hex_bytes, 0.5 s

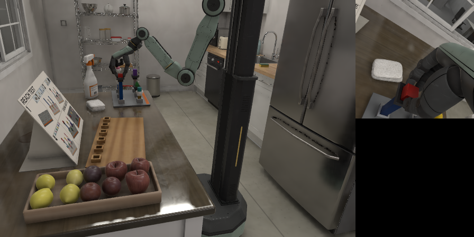R -322 355 1487, -5 100 -3, -99 -5 -9, 21, tips 20 33 149, 31 72 150, 8 76 150, -13 51 68. Base. Camera 1462, 2 39 92, 100 -4 0

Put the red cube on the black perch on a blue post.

7FA80180D800800800C717E576981B8158738257F383E7FF800800800800800800
